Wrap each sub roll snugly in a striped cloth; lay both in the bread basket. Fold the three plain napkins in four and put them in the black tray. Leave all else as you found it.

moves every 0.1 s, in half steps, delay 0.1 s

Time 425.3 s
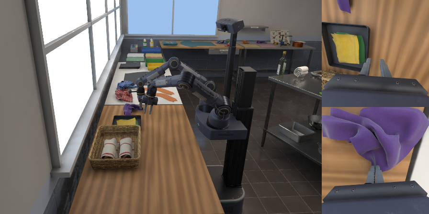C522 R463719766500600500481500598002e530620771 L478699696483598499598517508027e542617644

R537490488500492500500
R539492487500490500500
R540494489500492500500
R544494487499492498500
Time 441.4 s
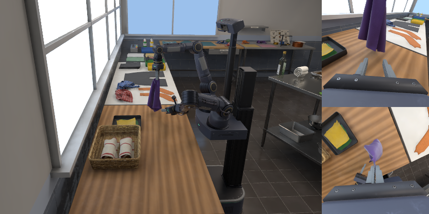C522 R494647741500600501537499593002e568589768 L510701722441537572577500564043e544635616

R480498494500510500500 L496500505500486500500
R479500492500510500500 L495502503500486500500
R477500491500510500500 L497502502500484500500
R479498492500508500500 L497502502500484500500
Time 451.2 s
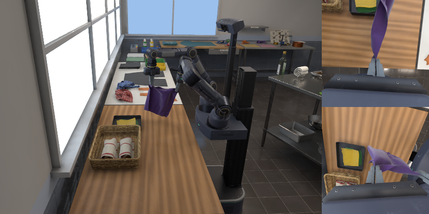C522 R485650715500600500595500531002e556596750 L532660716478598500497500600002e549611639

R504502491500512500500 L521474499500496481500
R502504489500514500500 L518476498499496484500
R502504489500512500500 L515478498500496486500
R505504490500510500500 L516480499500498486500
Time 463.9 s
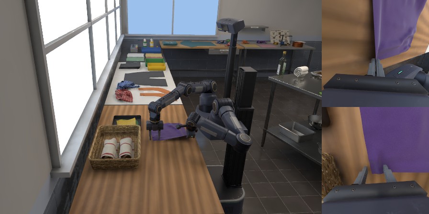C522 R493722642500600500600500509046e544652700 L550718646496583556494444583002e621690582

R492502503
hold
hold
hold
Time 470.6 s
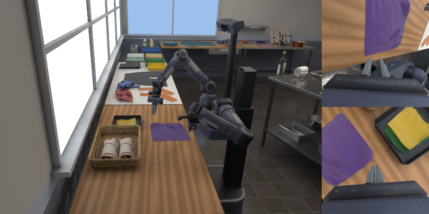C522 R489706709486593466408501540003e541608777 L551699640496583556494444583021e620679580

R503502505499492503500
hold
hold
hold
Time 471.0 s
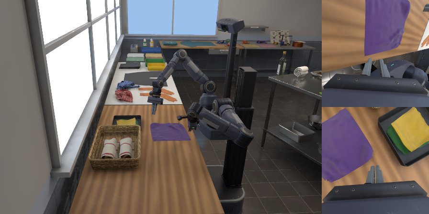C522 R489706709487593465406500535003e541608778 L551699640496583556494444583021e620679580

R501498502 L501498502
L496500500499498503500
L484502501496496505500
L471504499494492509500
L456506497491490513500e483488496
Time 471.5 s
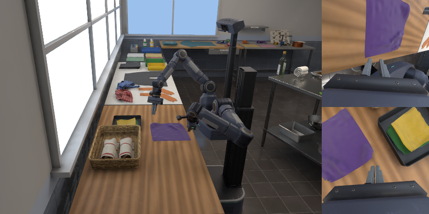C522 R489706709487593465407500536003e541608778 L547700640491584554493446584021e619679580

L442508494490486518500e482486497
L431506492488484522500e481486496
L419504492487484527500e478484495
L408500490484484531500e471480495
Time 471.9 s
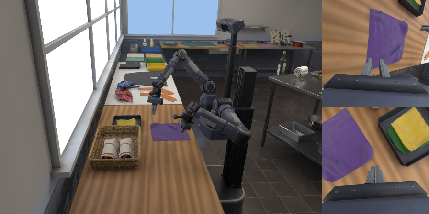C522 R489706709487593465407500536003e541608778 L533702638473585545492451587021e615676579

L398490489483484537500e468480494
L392480490483486544500e463480498
L391468496483490548500e467474497
Re496496498 L386452504483494556500e461472499
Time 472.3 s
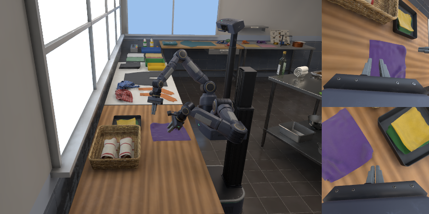C522 R489706709487593465407500536003e541608778 L510699636445578531496460592021e607671578

L388438514482500561500e460470500
L398426529481508564500e456472502
Re498504504 L410412548482516566500e456468505
L427404568484526567500e457466506
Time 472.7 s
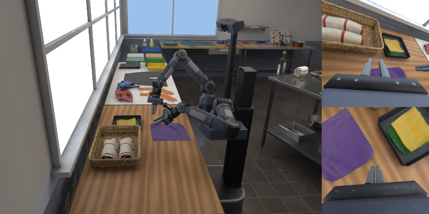C522 R489706709487593465407500536003e541608778 L487684641418550527516475596021e598664578

L446406586482534566500e453464511
L463404599480540562500e453460511
L479414606480546558500e450452518
L496432609479552549500e452446521
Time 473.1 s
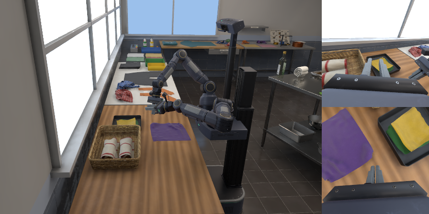C522 R489706709487593465407500536003e541608778 L478665660413516547548503588021e588655581

L518456614474558540500
L538482611468560532500e460450523
L554510603461564525500e461448527
L563540583455562515500e465444531
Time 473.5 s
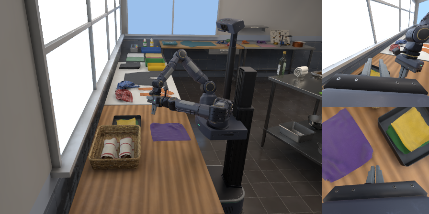C522 R489706709487593465407500536003e541608778 L485661684438513578576535555021e579643586

L566560560450558508500e469446534
L566576534443556500500e472448534
L562584504439548494500e477452534
L553586476437540490500e481454533
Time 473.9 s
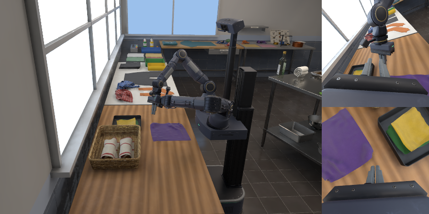C522 R489706709487593465407500536003e541608778 L498677691472545585588547504021e573633593

L544582453434534490500e484456531
L534572434434526490500e485458533
L526560417434518490500e490460533
L518544408437512490500e493464530
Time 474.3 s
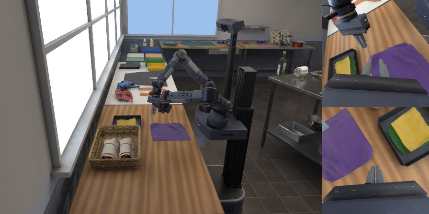C522 R489706709487593465407500536003e541608778 L505693678492582557589532467021e571624600

L510526408442506492500e493470526
L505514411447502491500e493474523
L502504418454500494500e495478522
L502498428460498497500e496482519
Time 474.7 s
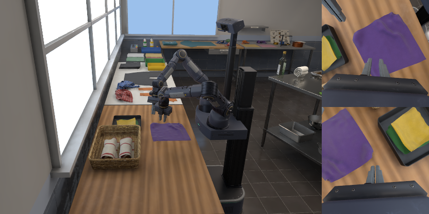C522 R489706709487593465407500536003e541608778 L506697658499598522589511456021e570618605

L502492440466498498500e498484515
L502490454473498498500e496488512
L501492468483498499500e496494509
L500494481490498499500e496498505
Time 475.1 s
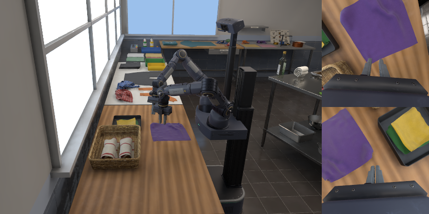C522 R489706709487593465407500536003e541608778 L506695648500600502590501456021e571615607

hold
hold
hold
hold
R506498494502500499500 L503502501
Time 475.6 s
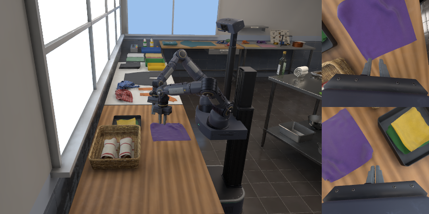C522 R489706709487593465407500536003e541608778 L506695647500600500590500457021e570615607

R512498485503502498500 L503506501500502500497
R519498478506504494500 L503512501
R525498472507504493500 L501516502498502501500
R530498465509504492500 L501518502498502501500
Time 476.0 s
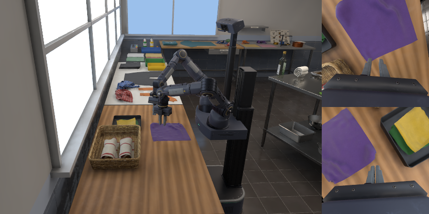C522 R492706705489594469407502538003e541607773 L506698647500600500590500456018e570616607

R535498461511506491500 L503520501500504500496
R535498459512506490500 L504524502
R535498461511506491500 L503524501500504500497
R536498463511506491500 L501522502
